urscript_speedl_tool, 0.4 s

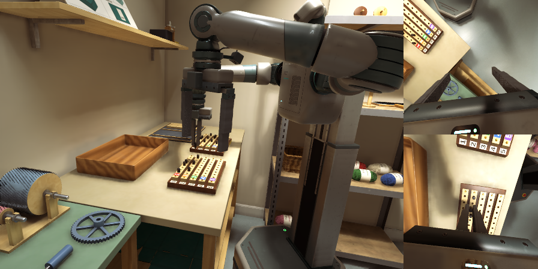R -11 328 1064, 1 100 1, 97 0 -22, 11. L 12 164 572, 0 100 0, 64 0 -77, 128. Base. Camera 1229, 1 26 97, 100 -5 0

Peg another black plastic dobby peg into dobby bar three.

speedl(in_tool([-0.179, 0.074, 0.061, 0.00, 0.00, 0.00]), a=5) # right
rq_move(241) # right
speedl(in_tool([0.000, 0.000, 0.000, 0.00, 0.00, 0.00]), a=5) # left
rq_move(0) # left
set_base([0.000, 0.000, 0.000])
